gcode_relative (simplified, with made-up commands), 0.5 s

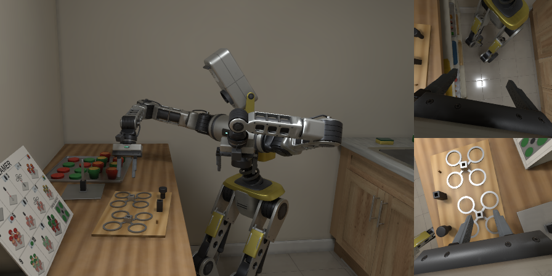R 515 -199 114, 29 31 -91, 72 -69 -1, 45. L 329 199 205, -35 -24 -91, -58 82 0, 110. Base. Camera 1274 923 607, -71 -66 -24, -68 73 4

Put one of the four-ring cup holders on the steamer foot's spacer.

T1 G91 G1 X-6.3 Y14.6 Z-33.0 A0.1 B0.1 C-0.7 S45.0
